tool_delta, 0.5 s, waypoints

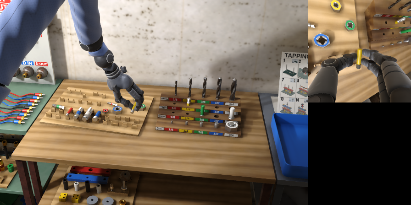R -78 866 1371, 42 90 13, 87 -35 -35, 9, tips 0 -17 176, 15 15 178, -15 14 178. Base. Camera 967, 0 53 85, 100 -1 0

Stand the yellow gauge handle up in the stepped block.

R518541510516534521491t500512495i500492497m500491497
